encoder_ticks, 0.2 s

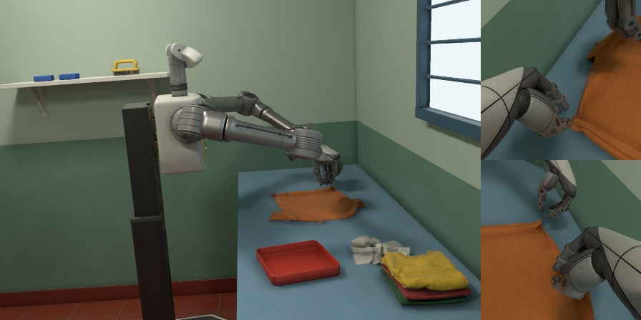R joints 73 25 -86 96 38 -58 70, 644 108 907, 0 0 -100, 84 54 0, 8, tips 17 38 133, 24 62 134, 7 64 135, -12 66 131. L joints 71 61 -93 90 77 -25 16, 736 280 886, 1 0 -100, -80 60 0, 13, tips 16 -36 134, 25 -65 135, 6 -66 135, -11 -66 131. Torso joints 762. Base. Camera 42 -1830 1482, 12 97 -22, 99 -14 -7
2875,2334,1068,3146,2479,1385,2839,8,17,38,133,24,62,134,7,64,135,-12,66,131,2857,2737,985,3071,2925,1768,2230,13,16,-36,134,25,-65,135,6,-66,135,-11,-66,131,762,0,0,2048

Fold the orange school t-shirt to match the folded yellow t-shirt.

2880,2322,1060,3164,2488,1413,2792,14,16,35,134,25,66,135,6,66,135,-12,66,131,2866,2734,1004,3049,3113,1745,1986,14,16,-36,134,25,-65,135,6,-66,135,-11,-66,131,762,0,0,2048
